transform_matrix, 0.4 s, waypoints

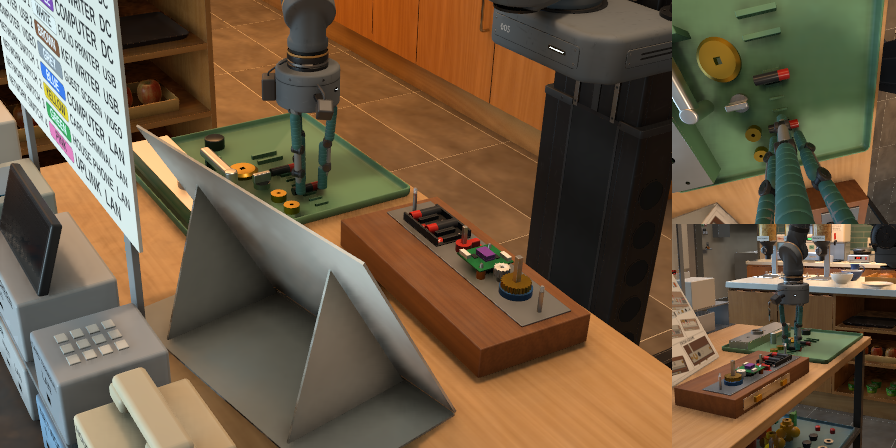R 543 -27 849, 0 0 -100, -86 -51 0, 31. Camera 1228 1229 1567, -44 -75 -49, -86 50 1
matrix: 0.506 -0.863 0.004 0.543 -0.863 -0.506 0.001 -0.027 0.002 -0.004 -1.000 0.849; gripper: 0.031

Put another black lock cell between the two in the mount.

matrix: 0.506 -0.862 0.006 0.543 -0.862 -0.506 0.000 -0.027 0.003 -0.006 -1.000 0.843
